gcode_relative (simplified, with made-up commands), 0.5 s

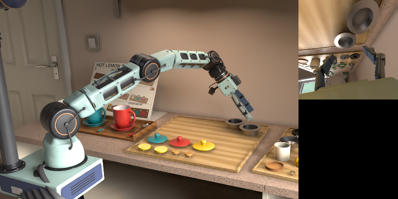R 705 -428 900, 14 -57 -81, 97 24 0, 108. Base. Camera -829 -866 1411, 82 50 -27, 50 -86 -6

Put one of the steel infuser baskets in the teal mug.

G91 G1 X-3.3 Y0.2 Z-47.5
